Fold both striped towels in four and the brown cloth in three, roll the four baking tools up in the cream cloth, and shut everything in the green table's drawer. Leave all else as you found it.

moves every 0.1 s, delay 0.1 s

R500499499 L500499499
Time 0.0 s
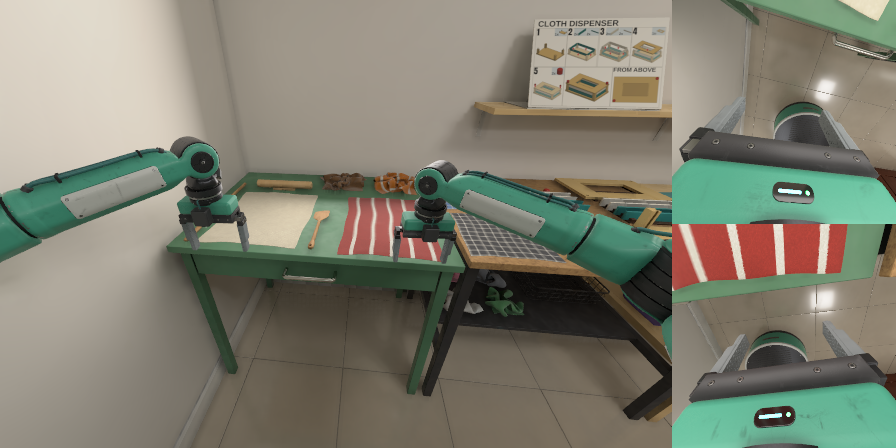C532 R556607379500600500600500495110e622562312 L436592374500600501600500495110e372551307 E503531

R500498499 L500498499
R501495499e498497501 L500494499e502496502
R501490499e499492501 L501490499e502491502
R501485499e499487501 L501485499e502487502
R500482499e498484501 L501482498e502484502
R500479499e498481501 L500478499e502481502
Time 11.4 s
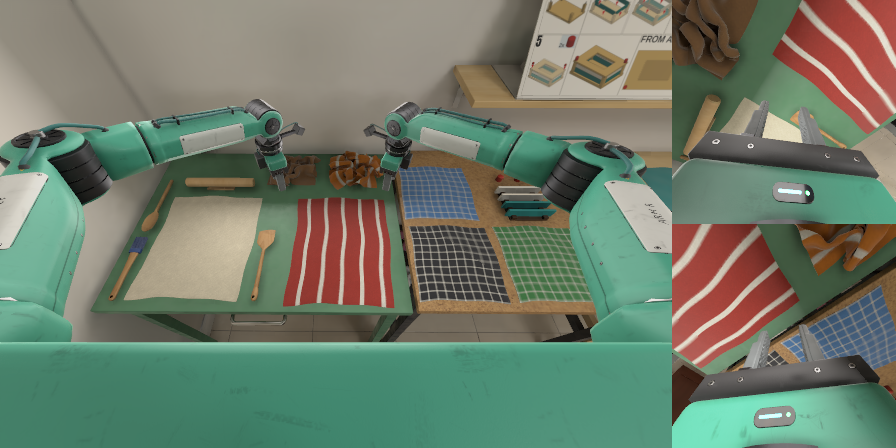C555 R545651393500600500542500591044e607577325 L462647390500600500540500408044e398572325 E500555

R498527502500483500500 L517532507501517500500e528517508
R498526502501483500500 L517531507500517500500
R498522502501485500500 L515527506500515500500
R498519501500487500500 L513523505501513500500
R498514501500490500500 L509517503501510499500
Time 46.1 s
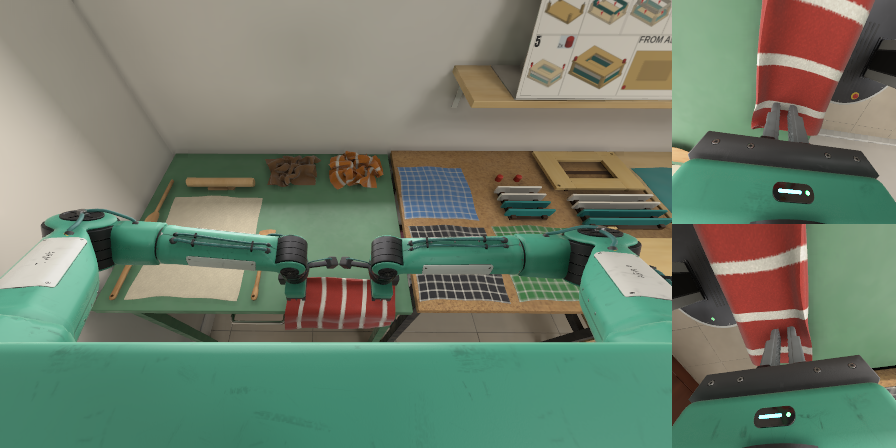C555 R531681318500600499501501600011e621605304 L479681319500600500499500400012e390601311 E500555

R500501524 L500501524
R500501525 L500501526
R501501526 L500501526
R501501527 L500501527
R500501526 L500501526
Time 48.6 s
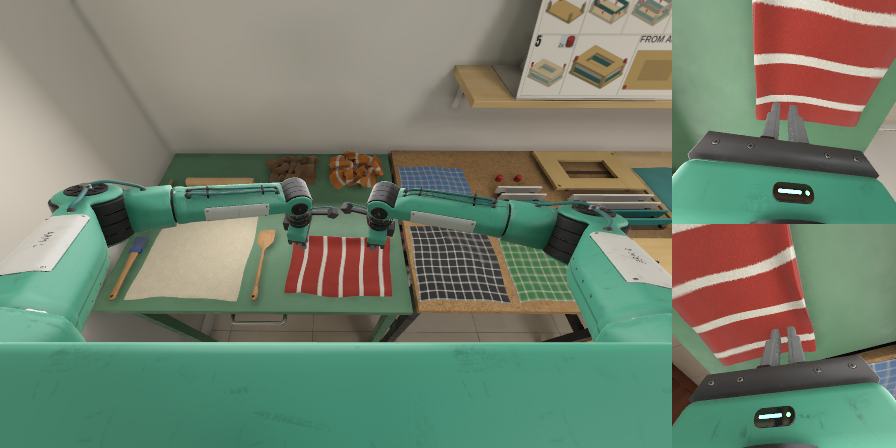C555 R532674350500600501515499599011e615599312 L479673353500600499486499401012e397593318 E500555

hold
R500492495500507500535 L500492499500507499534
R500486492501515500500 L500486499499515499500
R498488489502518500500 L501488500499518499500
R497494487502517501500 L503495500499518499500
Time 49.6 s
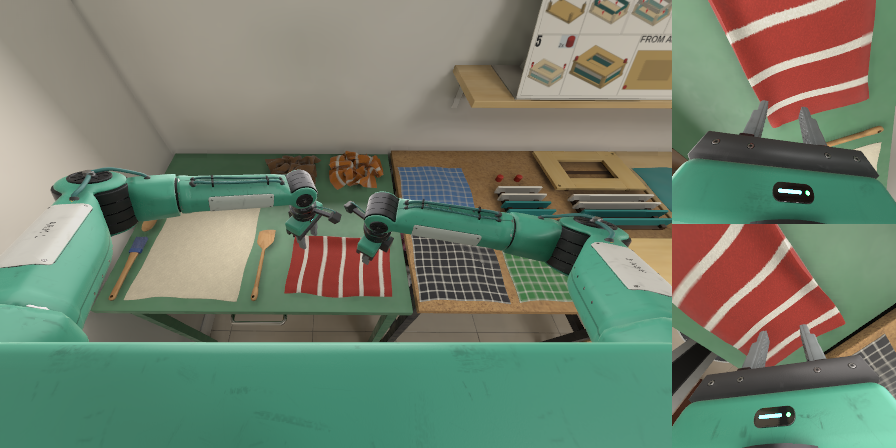C555 R528670339499600505558496582046e617604308 L484670354501600495443496418046e400588322 E500555

R487499476501517501500 L515499503499517499500
R485499477501517501500 L516499502499518499500
R486499480502517501500 L516499502499517499500
R485499482502518501500 L516499501499517499500
R486499484501518501500 L515499501498517499500
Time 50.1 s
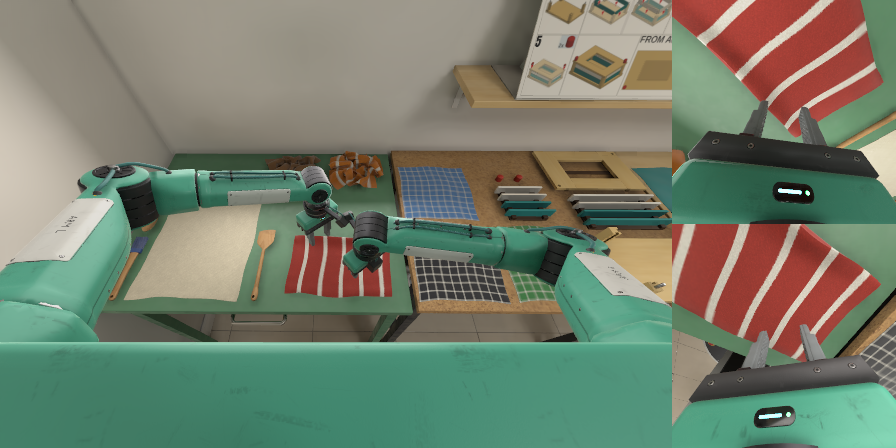C555 R521669328500600508580495559046e613610306 L492670355501600492420496440046e408588325 E500555

R486500488501517501500 L514500500498518498500
R486501491502517501500 L513501500499517498500
R486503491502517502500 L513503499499517498500
R486504491502517502500 L514504499499517498500
R486506492502517502500e486513496 L515505498498517498500
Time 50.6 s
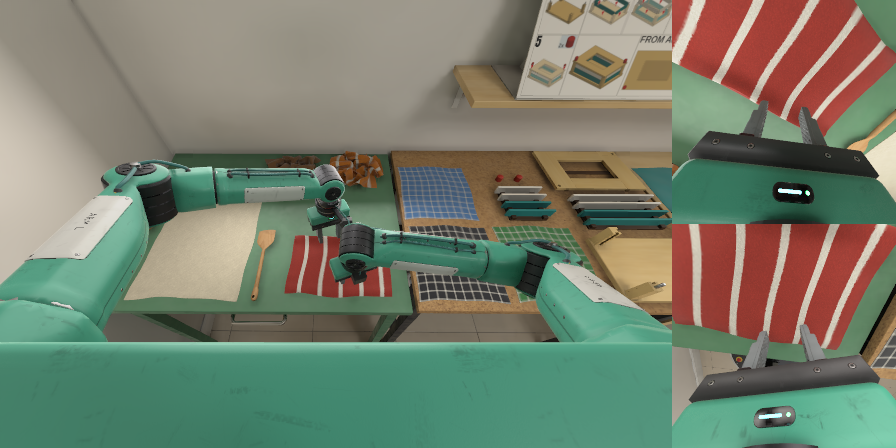C555 R513670322500599511595497530046e606618303 L500671356500599489405497469046e416589328 E500555

R485506494502517502500 L515506499498517498500
R486506496501515502500 L513506499499515498500
R489505497501513501500 L511505499499513498500e514501502
R491504497501510501500 L508504499499510498500
R493503498501507501500 L506502499500507499500
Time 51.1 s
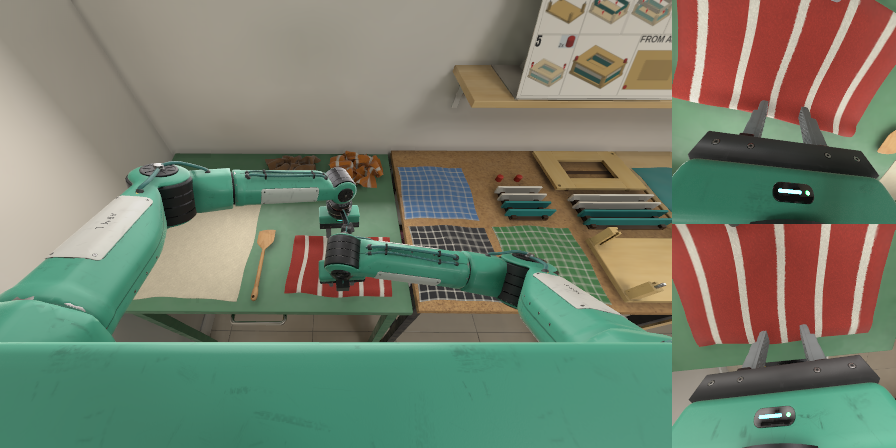C555 R506674320501599513600499501046e598626300 L507674356500599486400500498046e425591329 E500555

hold
R499500499
L500499499
hold
R500500499
R500501499 L500501499
R500503499 L500503499
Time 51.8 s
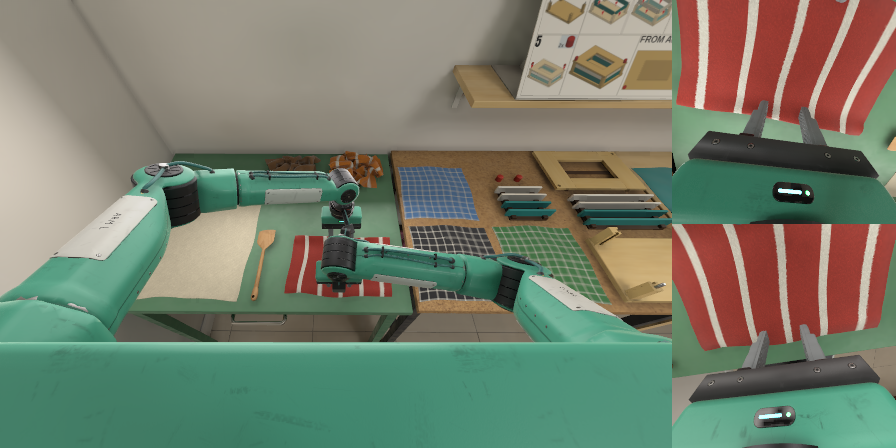C555 R505674320500599513600500499046e597627299 L508674355500599486400500501046e426591329 E500555

R500506499501500500500 L501505498
R500508499 L501506498
R500508499 L501507498500501500500
R500508499 L501507499
R500506499 L501505499
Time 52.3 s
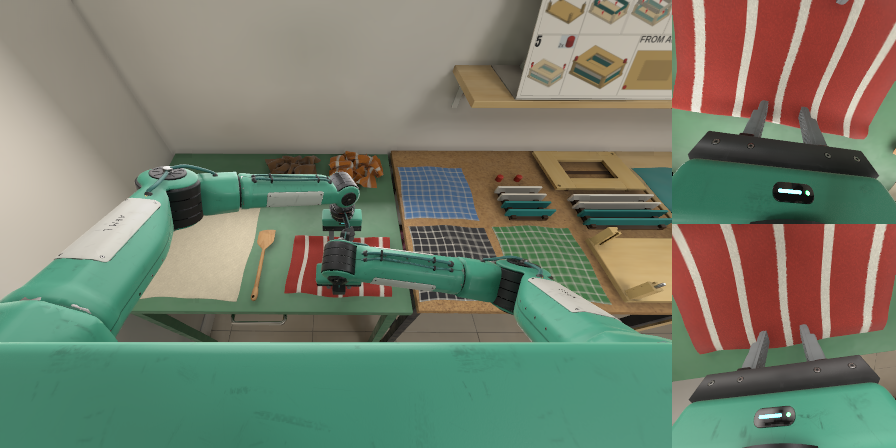C555 R505678320500599514600500499046e597628298 L509678355500599486400500501046e428593328 E500555

R500504499 L500503499
L500502499
hold
L500499499
hold
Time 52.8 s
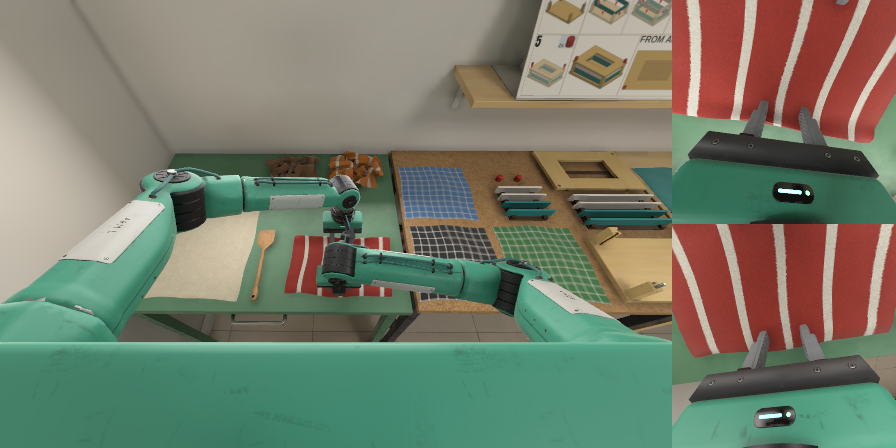C555 R505680320500599514600500499046e597628298 L509680355500599486400500501046e428594328 E500555

R499500499
hold
L499500499
R500501499 L499501499
R500502499 L500502498
R500502500 L500502498
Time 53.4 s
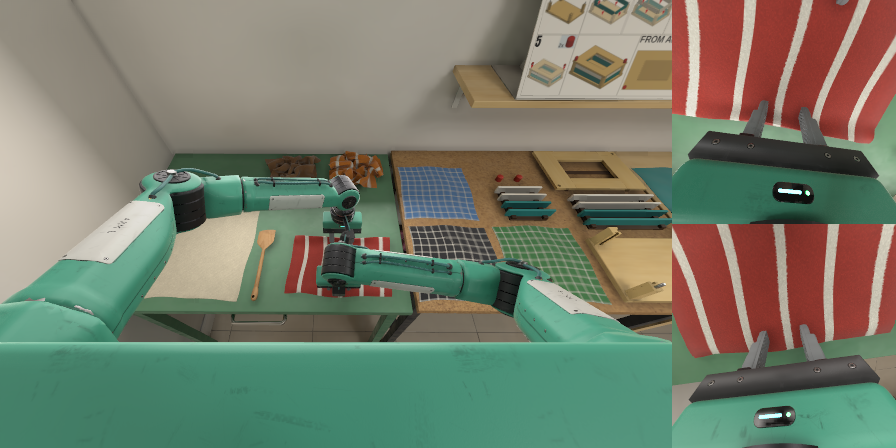C555 R505681320500599514600500499046e597628298 L509680355500599486400500501046e428594328 E500555

R500502500 L500503498
L500503499
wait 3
R500503500
hold
hold
R500502500500500500497 L499503499500500500497
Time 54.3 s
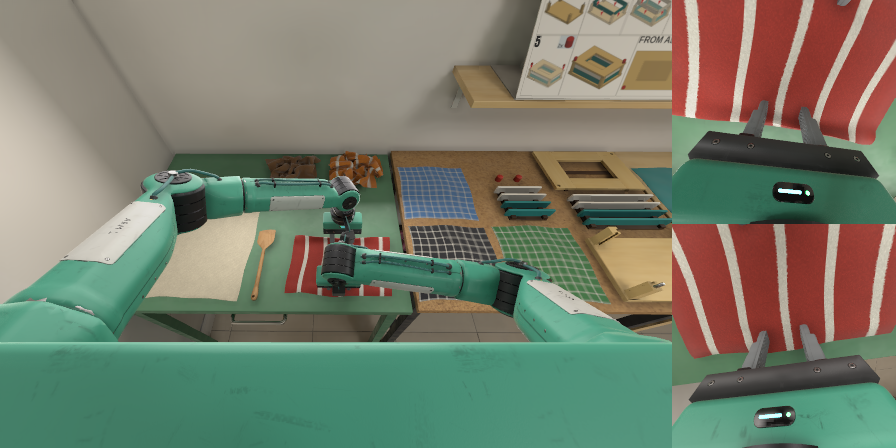C555 R505681320500599514600500499046e597629298 L509680355500599486400500501046e428595328 E500555

hold
R500502500500500500497 L500502499
hold
R501502499500500500497 L499502499500500500497
hold
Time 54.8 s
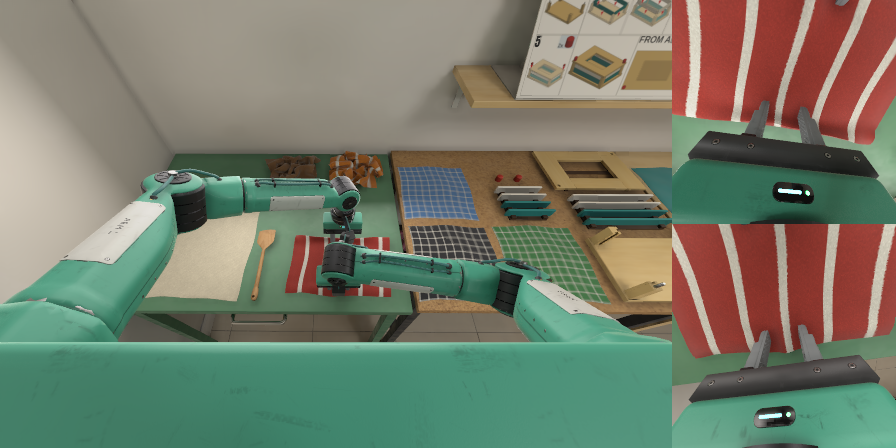C555 R505681320500599514600500499038e597629298 L509680355500599486400500502041e428594328 E500555

R501502499501500500497 L499502499500500500497
hold
R500502499500500500497 L499502498500500500497
hold
R500502499500500500497 L499502499499500500497
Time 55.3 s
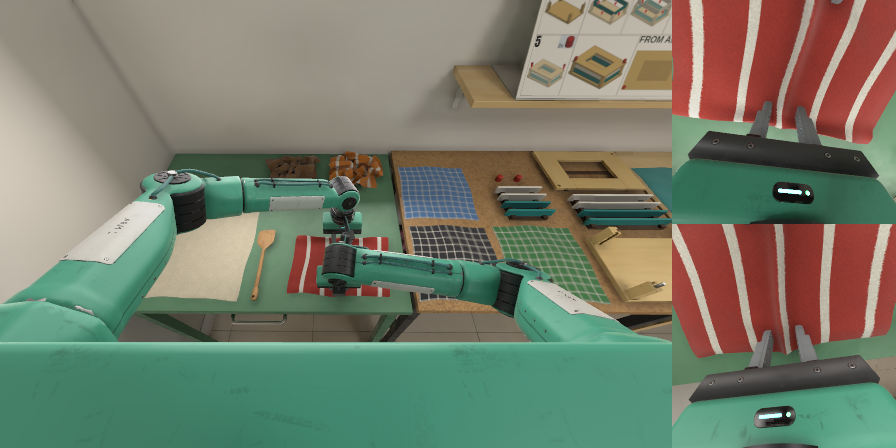C555 R505681320500599514600500499033e597629298 L509680355500599487400500502036e428594328 E500555

hold
R500502499500500500497 L500503498500500500497
hold
R500502500500500500497 L499502499500500500497
hold
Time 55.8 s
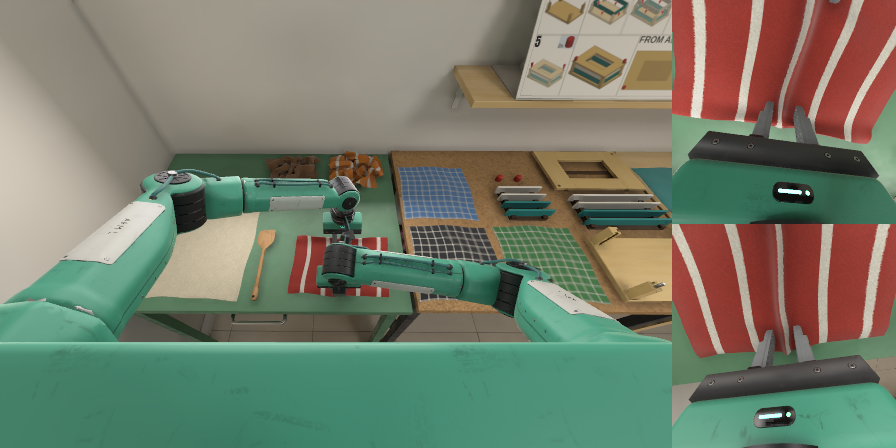C555 R505681320500599514600500499025e597629298 L509680355500599487400500502028e428595328 E500555

R501503499500500500497 L500502499500500500497
hold
R500502499500500499497 L500503498500500500497
hold
R500502499500500500497 L499502498499500500497
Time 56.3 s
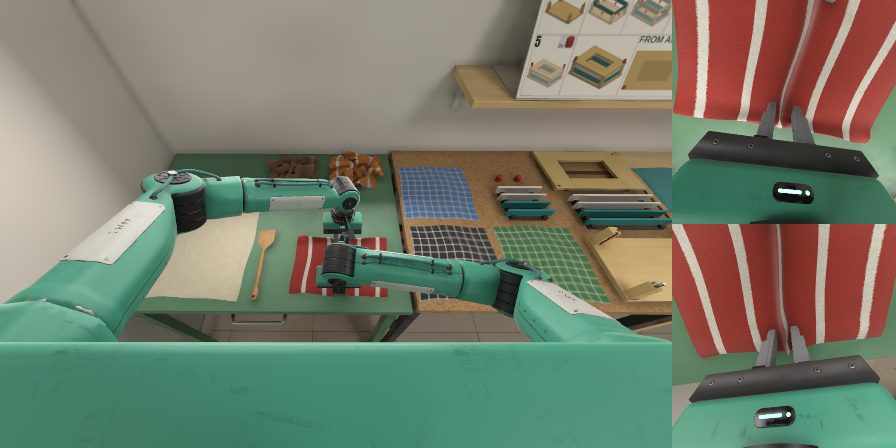C555 R505681320501599514600500499020e597629298 L509680355500599487400500501023e428595328 E500555

hold
R501503499500500500497 L499503499500500500497
hold
R500502499500500500497 L499502499500500500497
hold
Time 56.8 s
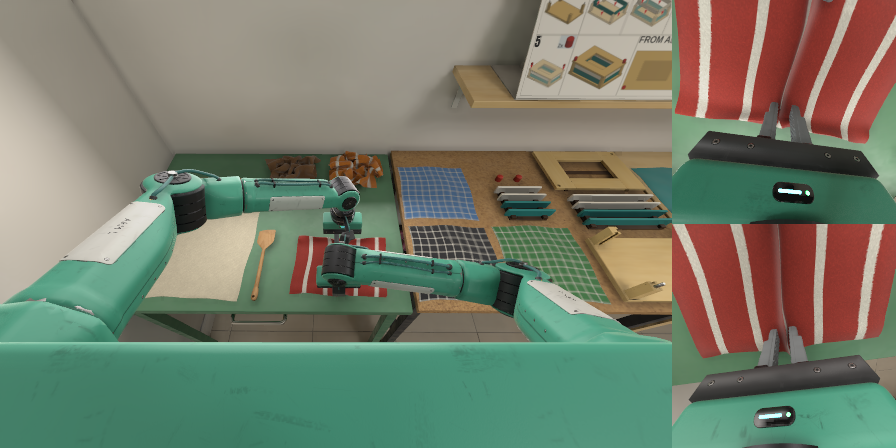C555 R505681320500599515600500499013e597629298 L509680355500599487400500502016e428595328 E500555

R500502499500500500497 L500503499500500500497
hold
R500503499500500500497 L499502498500500500497
hold
R501502499500500500497 L500502499499500500497
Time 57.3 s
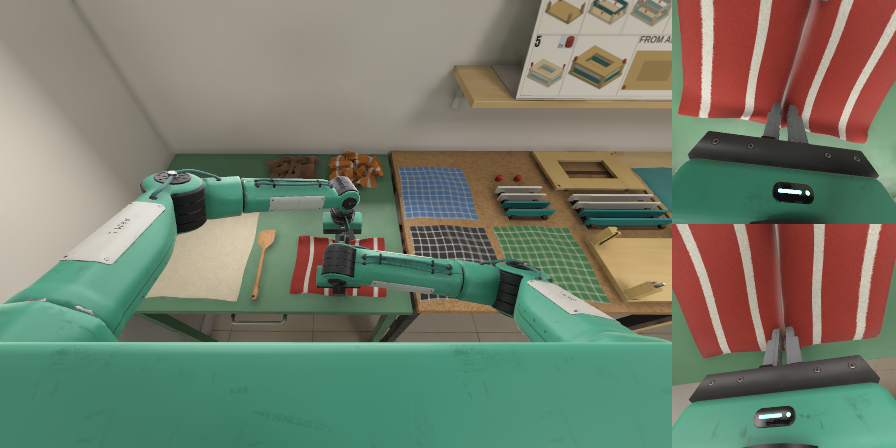C555 R505681320500599515600500499007e597629298 L509680355500599487400500502011e428595328 E500555

L500503499
L500503499500500500497
hold
L499502499
R500503500
hold
R501502499 L499503499
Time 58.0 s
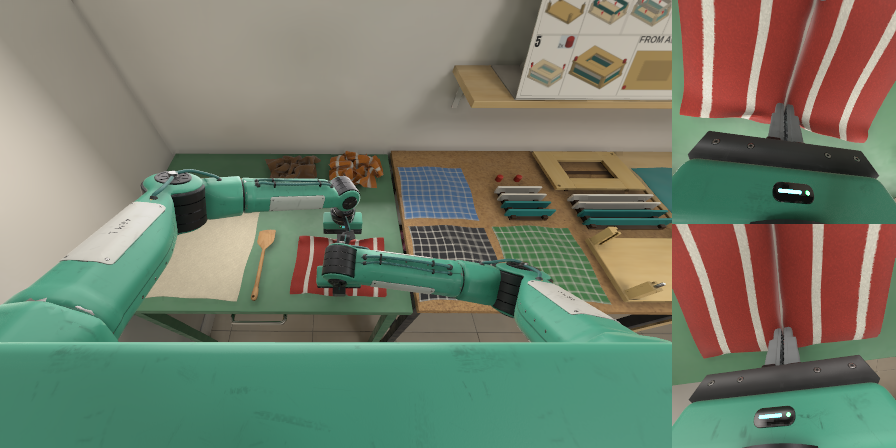C555 R505681320500599515600500499002e597629298 L509680355500599486400500502002e428595328 E500555

hold
hold
hold
L499502499
hold
R500503500
L499503498
R501502499
hold
hold
L499502499
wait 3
R500499500500500499497 L499499499500500500497
R500495500 L499495499
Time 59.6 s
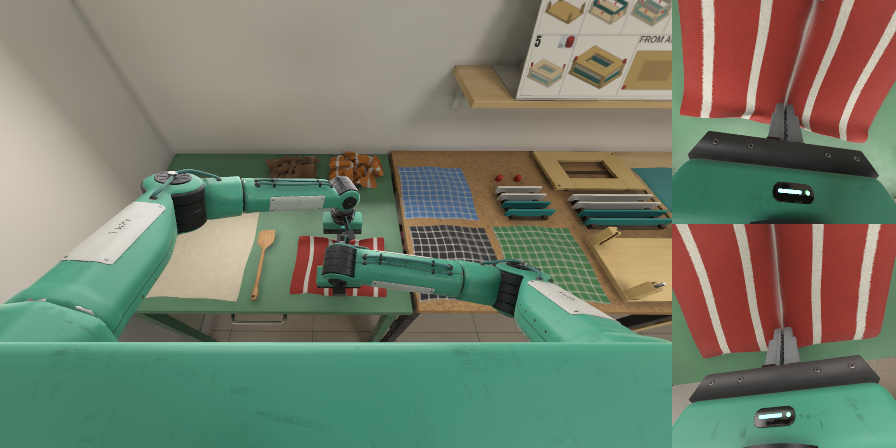C555 R505681320500599515600500499002e597629297 L509680355500599486400500502002e428595328 E500555

R500489499500500500500 L499489499
R500483499500500500505 L500483499500500500505
R500479499 L501478498
R500476499 L500475499
R499475499 L500475499
